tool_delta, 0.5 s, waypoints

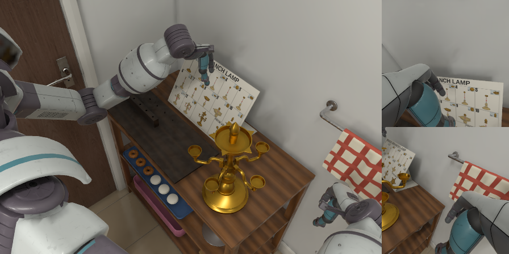R 392 895 478, -23 97 13, 46 -1 89, 34, tips 21 20 153, 21 96 155, 9 54 93. L 71 793 997, 26 96 -6, -25 1 -97, 35, tips 21 -20 153, 21 -96 155, 8 -54 93. Base. Camera 1117, 0 74 67, 100 0 0

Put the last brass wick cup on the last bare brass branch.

done
